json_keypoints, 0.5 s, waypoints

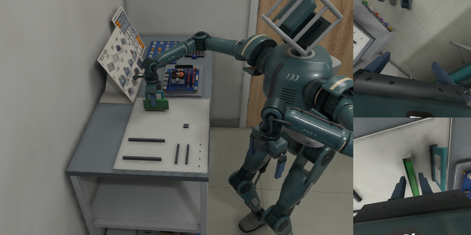R 444 -504 912, 0 0 -100, -57 -82 0, 34. L 413 262 1115, 0 0 -100, 0 100 0, 110. Base. Camera 1015 811 1916, -37 -70 -62, -87 50 -4
{"right": {"points": [444.6, -504.4, 1032.2, 459.5, -482.3, 912.2, 428.9, -526.5, 912.3]}, "left": {"points": [413.0, 262.4, 1234.6, 413.0, 327.4, 1114.6, 413.1, 197.4, 1114.6]}, "base": [0.0, 0.0, 0.000]}

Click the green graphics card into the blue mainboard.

{"right": {"points": [444.0, -505.0, 1032.4, 449.4, -496.9, 912.4, 437.9, -513.2, 912.4]}, "base": [0.2, 0.1, 0.000]}
